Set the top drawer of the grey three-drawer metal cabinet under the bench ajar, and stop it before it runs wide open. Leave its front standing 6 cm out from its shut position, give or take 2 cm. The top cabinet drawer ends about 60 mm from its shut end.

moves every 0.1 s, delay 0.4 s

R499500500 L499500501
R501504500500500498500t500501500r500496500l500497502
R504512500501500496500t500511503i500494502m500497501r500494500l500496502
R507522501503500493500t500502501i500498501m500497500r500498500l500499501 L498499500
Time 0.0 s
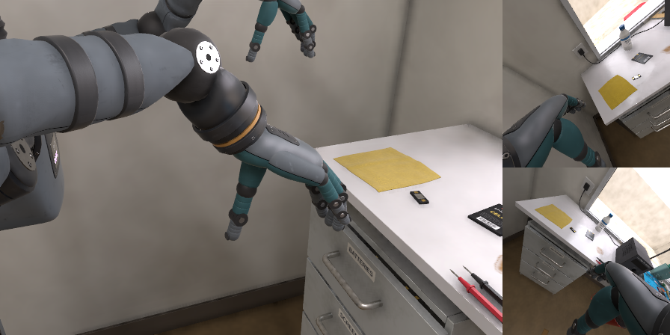C528 R508574356500600500594500534096t515488623i521606624m504606625r487607622l472604602e441522296 L513549453500600500406500466096t515512623i521394624m504394625r487393622l472396602e451544477

R510531503503500491500t500505501i500495501m500495500r500496500l500497501
R511537507504500489500t500502500i500492500m500491500r500495500l500494503
R511540511504500487500t500504500m500495500r500495500l500495503
R510539515505500486500t500508500i500494499m500493500r500495500l501495503
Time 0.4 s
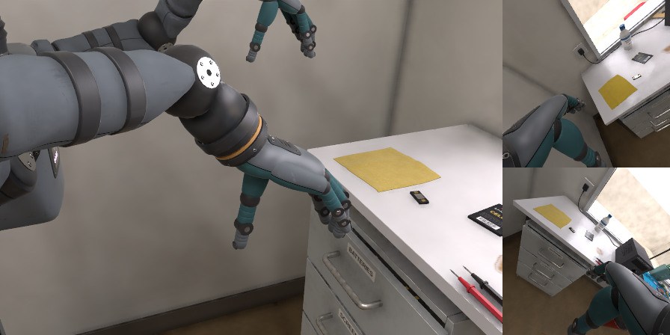C528 R510578356504600501594496534095t515493625i521603625m504605626r488602622l472601604e441523296 L513549454500600500406500466096t515512623i521394624m504394625r487393622l472396602e451544477

R509538519505500485500t500508500i500499499r500495500l501497501
R509536523505500484500i500497500m500491500r500490500l500496501
R508534527505500484500t500504499i500496500m500495500r500495500l500495502
R508532529505500484500t500508500i500491500m500492500r500495500l500491501
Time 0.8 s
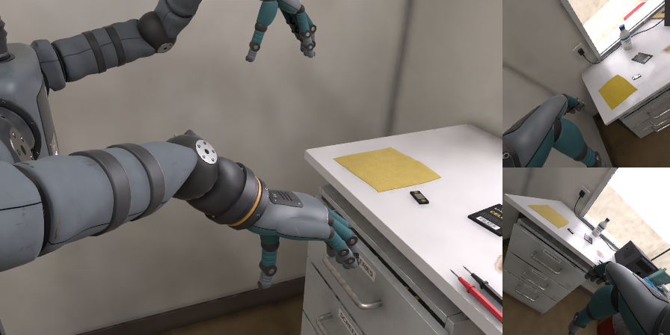C528 R516595360521598507592478533084t515496625i521593626m504597626r488597622l472596607e447534292 L513549453500600500406500466096t515512623i521394624m504394625r487393622l472396602e451544477

R508531530505500484500t500508500i500496500r500495500l500492501
R508529532505500485500t500509500i500493500m500495500r500490500
R508527534505500485500t500507500m500494500r500495500l500496500
R510526535505500484500t500508500i500490500r500495500l500495500
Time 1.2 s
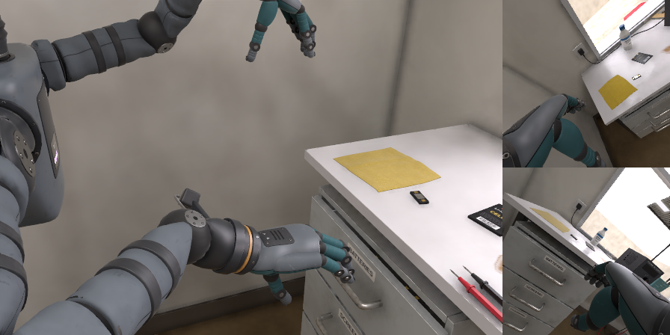C528 R522613373545588517583452530065t515507625i521587626m504587626r488588622l472588609e455573295 L513549453500600500406500466096t515512623i521394624m504394625r487393622l472396602e451544477

R512525535506500484500t500502500i500495500m500495500r500495500e488547542
R514523532506500484500t500503500i500495500m500494500r500495500l500496500e491537543
R517521528505500485500t500504499i500497499m500498499r500496500e495529543
R517519523505500486500t501512498i500493499m500498499e502520539
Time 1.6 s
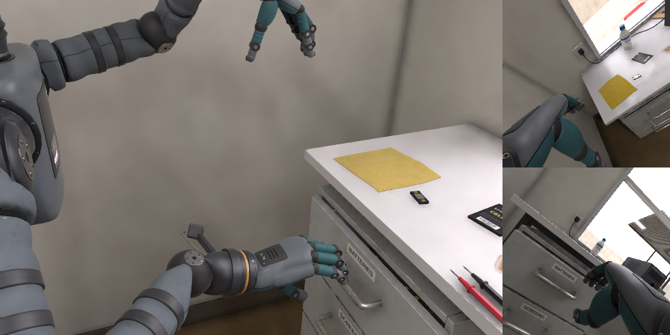C528 R526624386561576522572435526049t515516625i521580626m504581626r488580622l472581609e452595305 L513549454500600500406500466096t515512623i521394624m504394625r487393622l472396602e451544477

R515515517504500487500t500501500i500499500
R513511512503499489500t500497500m500498500
R511507508503499493500
R509504505502500496500
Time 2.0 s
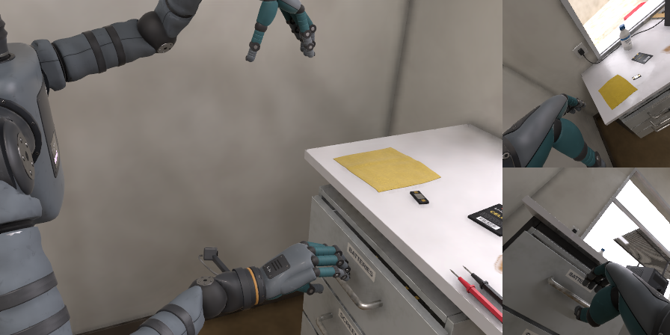C528 R533634399577558527555419519038t515521624i521573625m504575625r488575622l472576609e447612323 L513549454500600500406500466096t515512623i521394624m504394625r487393622l472396602e451544477

R506502503
R503501501
hold
hold
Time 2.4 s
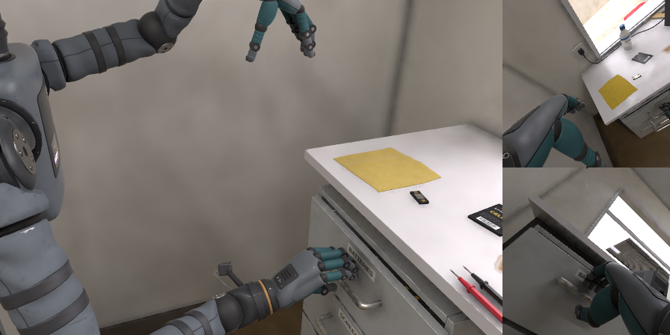C528 R539638404583546531543411516037t515521624i521573625m504574625r488574622l472576609e452615334 L513549454500600500406500466096t515512623i521394624m504394625r487393622l472396602e451544477

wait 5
Rt500503500i500497500m500498500r500496500l500497500
Rt500504500i500495500m500496500r500495500l500495500
Rt500504500i500495500r500495500l500495500
Rt500504500i500495500m500496500r500495500l500495500
Rt500503500i500495500m500496500r500495500l500495500
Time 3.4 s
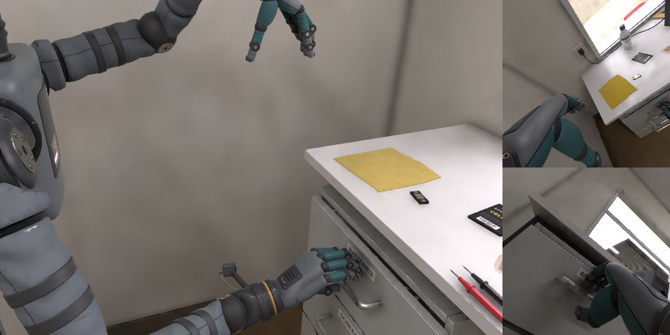C528 R541639405584545530543411515038t515520624i521573625m504573625r488574622l472576609e453615336 L513549454500600500406500466096t515512623i521394624m504394625r487393622l472396602e451544477

Rt500503500i500495500m500496500r500495500l500495500
Rt500504500i500495500m500496500r500495500l500495500
R499499500i500495500m500496500r500495500l500494500
Rt500504500i500494500m500496500r500495500l500494500
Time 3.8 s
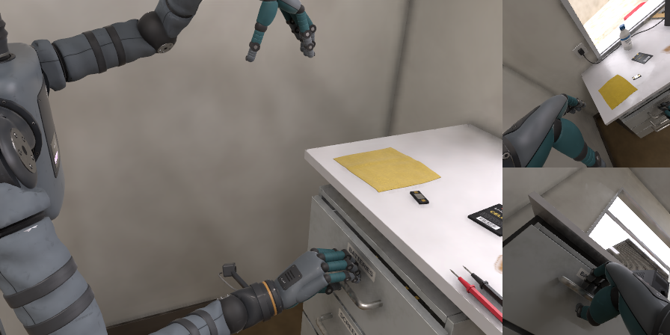C528 R541639405584545530543411515028t515525624i521567625m504569625r488568622l472570609e453615336 L513549454500600500406500466096t515512623i521394624m504394625r487393622l472396602e451544477

Rt500504500i500494500m500496500r500495500l501494500
Rt500504500i500494500m500496500r500495500l501494500
Rt499504500i500494499m500496500r500494500l500494500
Rt499504500m500496500r500494500
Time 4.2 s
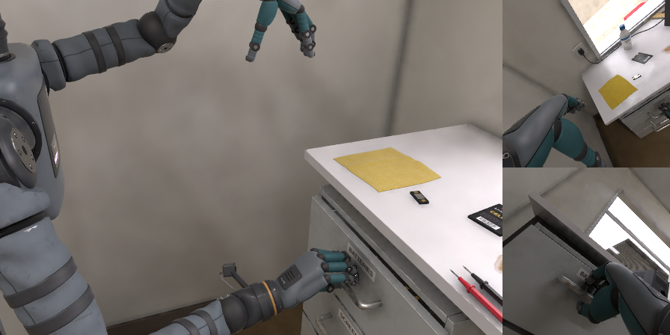C528 R541639405584545530542411515018t515529624i521561626m504564625r488561622l472563609e453615336 L513549454500600500406500466096t515512623i521394624m504394625r487393622l472396602e451544477

Rt500504500i500497500m500496500l500500499
Rt500505500m500496500
Rt500499500i500499500m500496500
R498499499t500499500i500499499m500496500
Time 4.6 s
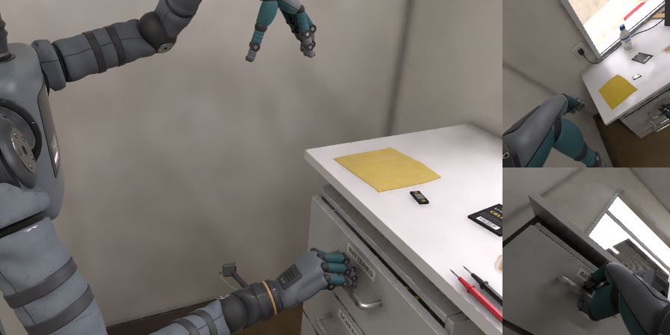C528 R541639405584545530542411515007t515534624i521553626m504559625r488555622l472556610e453615336 L513549454500600500406500466096t515512623i521394624m504394625r487393622l472396602e451544477

R494499498t501512496i499491497m500499499r500497499
R490500496t503529488i498483493m500496497r501495498
R484500494t506540478i497474487m500492495r501492496l500499500
R480499493t506541476i495473485r502491496l501498500
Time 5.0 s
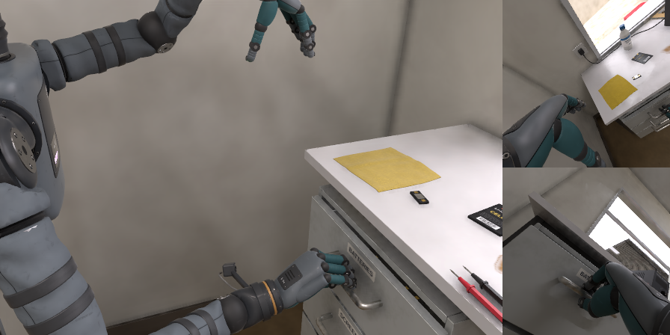C528 R541639405584545530542411516002t515536625i521552626m504554625r487552622l472556609e453615336 L513549454500600500406500466096t515512623i521394624m504394625r487393622l472396602e451544477

R478499493i493473486
R479498493m501495497l501497499
R483498494t506539477
R487498496i496473485m501496498
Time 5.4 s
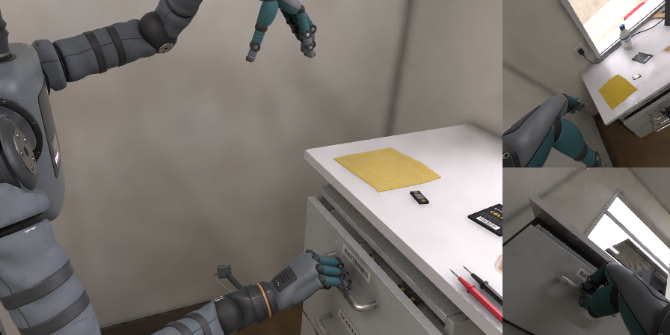C528 R538639403584545530543411515000t516539624i525551626m504550623r487551622l472556609e451615334 L513549454500600500406500466096t515512623i521394624m504394625r487393622l472396602e451544477

R490498497
R493498498
R496498499
hold
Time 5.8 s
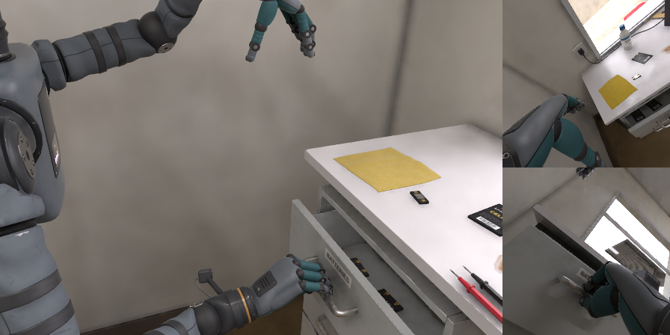C528 R529639401584545530543411516000t515539624i522551626m504548622r488550622l472556609e446615329 L513549454500600500406500466096t515512623i521394624m504394625r487393622l472396602e451544477

hold
Rt504530486i497482491m500498499r500496498
Rt501509497i499494498m500499500r500499499l500499500
Rt500499500i500501500m500501500r500501500l500501500
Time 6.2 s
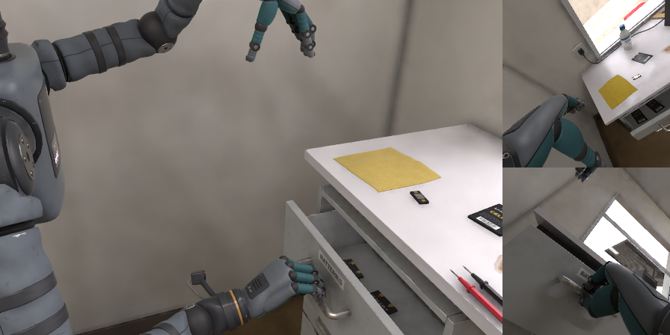C528 R527639400584545530543411516000t515539624i522550625m504548623r488549622l472556609e445615327 L513549454500600500406500466096t515512623i521394624m504394625r487393622l472396602e451544477

Rt500499500m500501500r500501500l500502500
Rt500500499i500503500m500502499r500502500l500503500 L499500500
Rt500500499i500502499m500503499r500502500l500503500
Rt500496499i500508499m500508500r501508500l500506500
Rt500489500i500516498m500513501r500514500l499510500
Rt500484501i499519500m500518503r500518500l500513500
Rt500489500m500515502r499512500l500512500
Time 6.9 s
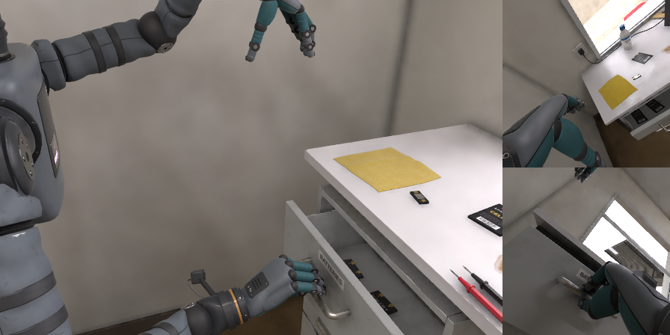C528 R527639400584545530542411515001t515535624i522552626m504550623r488551622l472558609e445615327 L513549454500600500406500466096t515512623i521394624m504394625r487393622l472396602e451544477

Rt500495500r499508500
Ri500502500
hold
hold
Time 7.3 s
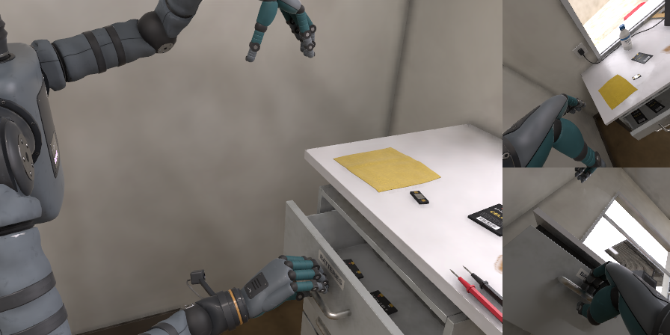C528 R527639400584545530543411515026t515525624i522567625m504564624r488566622l472569609e444615327 L513549454500600500406500466096t515512623i521394624m504394625r487393622l472396602e451544477

R498499499
R493496498
R486493495
R479489492
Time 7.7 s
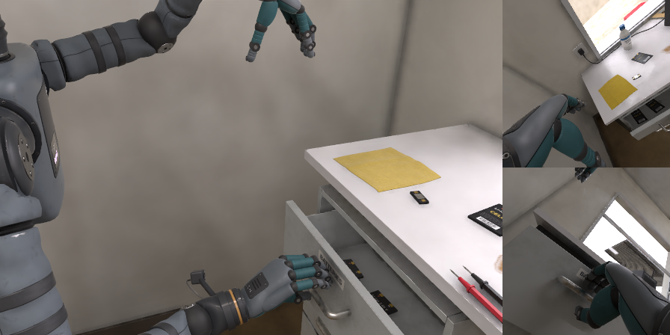C528 R527639400584545530543411515038t515520624i521573625m504573625r487574622l472576609e445615327 L513549454500600500406500466096t515512623i521394624m504394625r487393622l472396602e451544477

R474485491t500497500i500504500m500504500r500504500l500504500
R472484490t500491500i500509500m500510500r500509500l501508500
R473485490t500497500i500503500m500503500r500503500l500503500
R477488492t500494500i500505500m500505500r500505499l500505500
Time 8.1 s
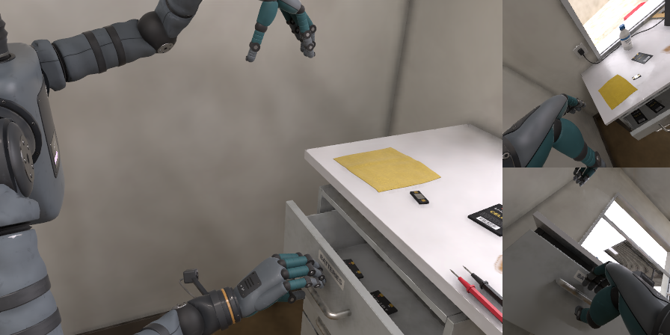C528 R522637398584545530543411515038t515520624i521573625m504573625r487574622l472576609e443615325 L513549454500600500406500466096t515512623i521394624m504394625r487393622l472396602e451544477

R482491494t500497500i500502500m500502500l500503500
R487493496t500492500i500508500m500508500r500508500l500508500
R491495498t500488500i500512500m500512500r500512500l500507499
Rt500485500i500516500m500516500r500515500l500509497
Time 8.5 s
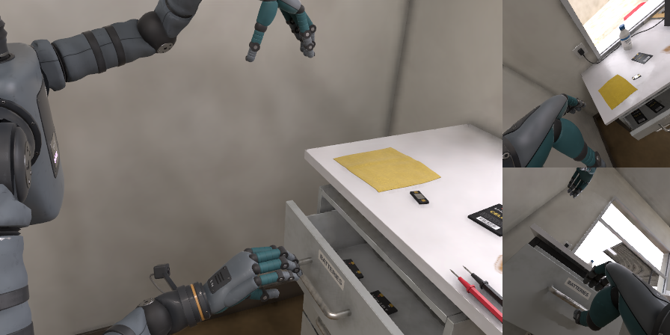C528 R511630394584545530543411515050t515514624i521579625m504579625r487580622l473581609e436611317 L513549453500600500406500466096t515512623i521394624m504394625r487393622l472396602e451544477

Rt501483499i500516499m500517500r501513500l500509496
R499500500t501487499i500512499m500513500r500512500l500510496
Rr500508500
Rl499508496
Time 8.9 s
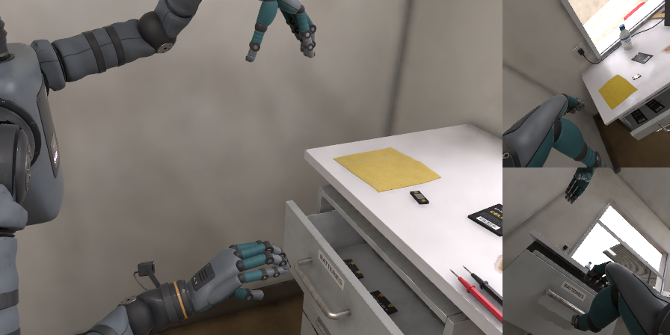C528 R506627392584545530543411515078t514501624i521594626m504593625r487594622l473590609e432609313 L513549454500600500406500466096t515512623i521394624m504394625r487393622l472396602e451544477

hold
hold
hold
hold
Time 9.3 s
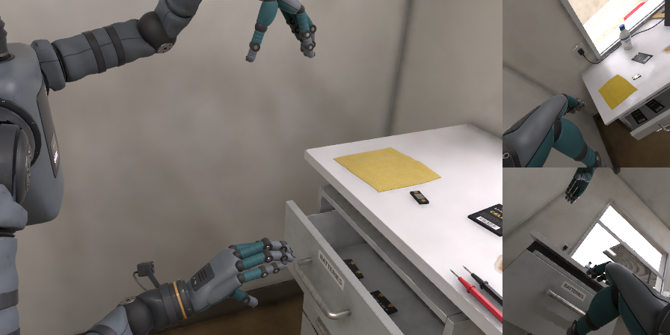C528 R506628392584545530542411515096t515488623i521606624m504606625r487606622l473600605e432609313 L513549453500600500406500466096t515512623i521394624m504394625r487393622l472396602e451544477

hold
hold
hold
hold
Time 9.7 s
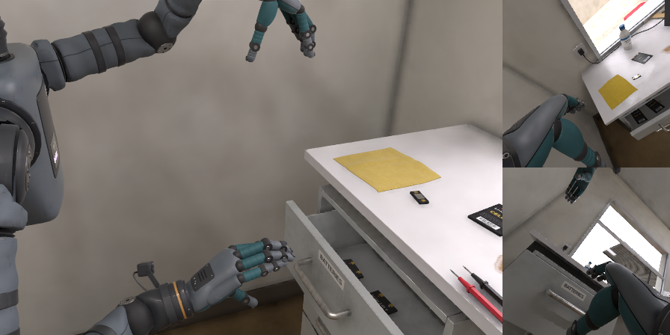C528 R506628392584545530543411515096t516488623i521606624m504606625r487606622l472605602e432609313 L513549453500600500406500466096t515512623i521394624m504394625r487393622l472396602e451544477

hold
hold
hold
hold
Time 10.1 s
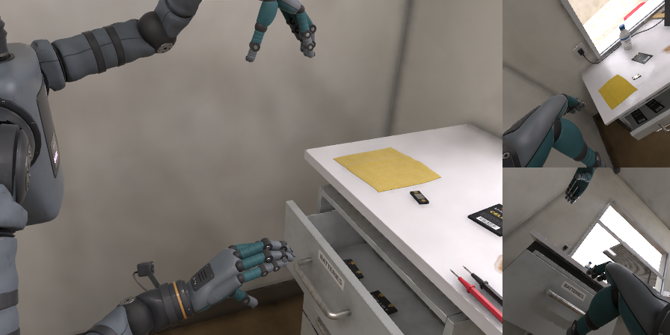C528 R506628392584545530543411515096t516488623i521606624m504606625r487606622l472605602e432609313 L513549453500600500406500466096t515512623i521394624m504394625r487393622l472396602e451544477

done
